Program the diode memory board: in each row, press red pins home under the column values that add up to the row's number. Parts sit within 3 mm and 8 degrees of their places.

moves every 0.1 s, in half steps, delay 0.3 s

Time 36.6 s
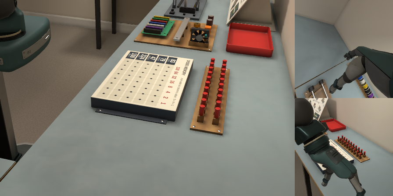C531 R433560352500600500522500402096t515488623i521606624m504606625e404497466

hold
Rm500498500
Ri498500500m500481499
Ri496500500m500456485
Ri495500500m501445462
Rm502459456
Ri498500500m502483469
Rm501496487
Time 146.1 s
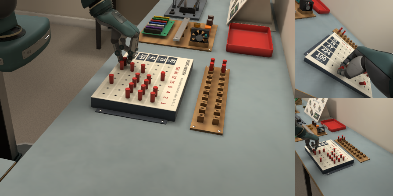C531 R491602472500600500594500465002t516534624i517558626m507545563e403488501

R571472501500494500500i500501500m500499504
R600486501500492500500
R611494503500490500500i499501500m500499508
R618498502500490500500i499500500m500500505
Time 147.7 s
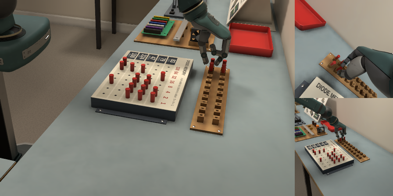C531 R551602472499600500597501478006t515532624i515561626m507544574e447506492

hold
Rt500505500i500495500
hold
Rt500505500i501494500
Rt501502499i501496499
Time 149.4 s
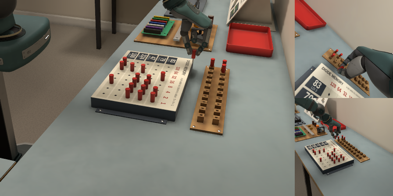C531 R535594472501600500597499475000t515537624i516557625m507544567e435498494

R396500492500508502500
R410504493500508502500
R428508494500506502500
R452514495500504502500
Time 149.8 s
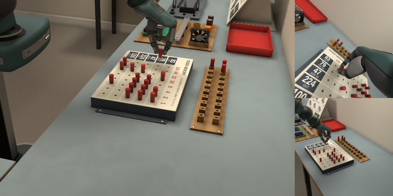C531 R512594471501600500595500470000t515537624i516557625m507544564e417491497

R472516497
R488512498500502500500
hold
R500500498
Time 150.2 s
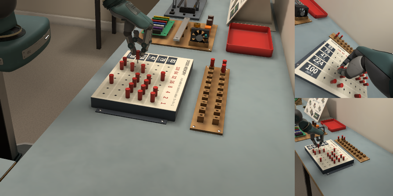C531 R499596470500600500594500466000t515537624i516557625m507544563e406489500

hold
hold
hold
R500502500
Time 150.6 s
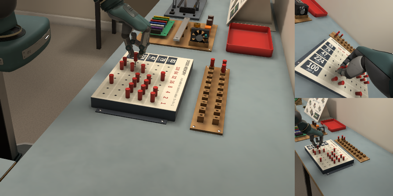C531 R498597470500600500594500465000t515537624i516557625m507544563e406489500

R498506502
R498512502
R498516500
R500514500
R498510500
hold
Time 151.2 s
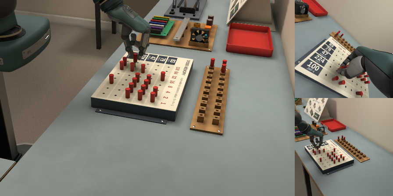C531 R498599470500600500594500465000t515537624i516557625m507544563e407489500

hold
hold
R500506500t501516494i503482493m500501500
R500510500t502521492i504477490
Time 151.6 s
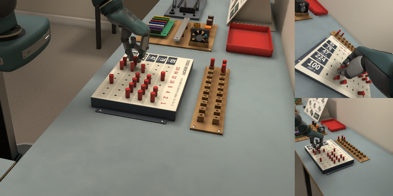C531 R498600470500600500594499465000t515537624i516557625m507544563e408489499

R500518500t502522491
R498522500t503522491
R498520502i503477489
hold
